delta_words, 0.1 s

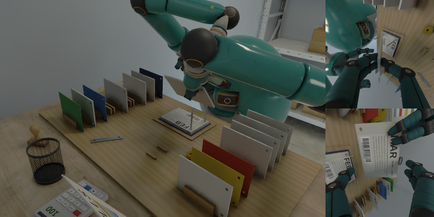R 93 293 745, -52 68 -52, -48 -73 -48, 116, tips 0 -67 145, 12 66 147, -12 66 147. L 103 289 656, 13 68 73, -53 67 -52, 0, tips 0 8 144, 12 -8 146, -12 -8 146. Base. Camera 512, 1 48 88, 100 -2 0

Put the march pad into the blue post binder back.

R right 0i500499500m500500500 L left 6 up 1 away 7 tipaway 1t500478487i500518491m500517491
